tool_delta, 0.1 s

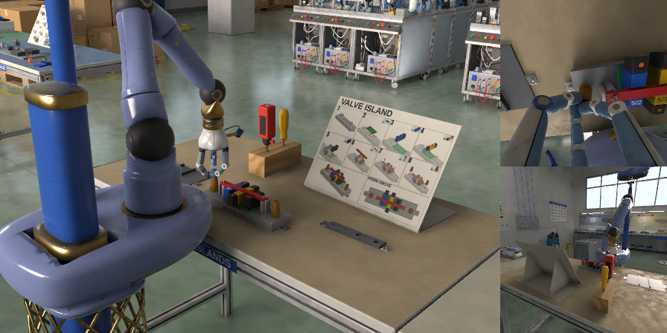R -103 644 1604, 0 100 1, 10 1 -99, 6, tips 0 -11 144, -7 4 135, -12 -8 141. Base. Camera 716, 0 36 93, 100 0 0

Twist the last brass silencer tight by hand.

R499503499499499482525t500489503i527512513m489514506 B500500500
